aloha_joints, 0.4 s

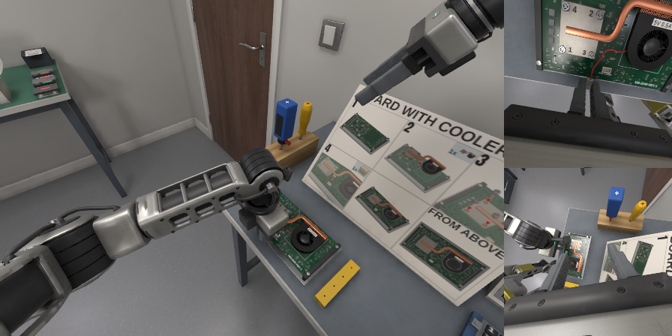R joints 82 75 -53 114 -74 83 -8, 427 -262 347, 37 44 -82, 77 -64 0, 62. L joints 53 0 -75 86 -128 97 14, 369 -80 37, 1 -3 -100, -90 -43 1, 9. Torso joints 482. Base. Head -10 45. Camera 120 -14 506, 70 -12 -71, -17 -98 0
[0.932, 0.003, -1.316, 1.505, -2.238, 1.697, 0.237, 0.08, 1.432, 1.303, -0.932, 1.983, -1.294, 1.442, -0.148, 0.56, 0.482, 0.000, 0.000, 0.000, -0.174, 0.786]

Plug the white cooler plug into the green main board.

[1.010, -0.139, -1.353, 1.258, -2.171, 1.778, 0.150, 0.00, 1.432, 1.303, -0.932, 1.983, -1.294, 1.441, -0.148, 0.56, 0.483, 0.000, 0.000, 0.000, -0.176, 0.786]
